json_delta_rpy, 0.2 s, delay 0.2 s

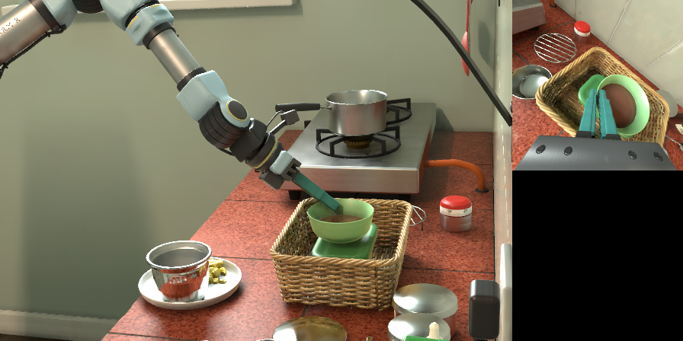R 392 -817 125, 25 -69 -68, -81 -53 23, 5. Camera -880 -1079 627, 91 28 -32, 28 -96 -7

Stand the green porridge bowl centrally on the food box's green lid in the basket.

{"arm": {"position": {"x": -0.4, "y": -2.1, "z": -2.6}, "grip": 0.00}}
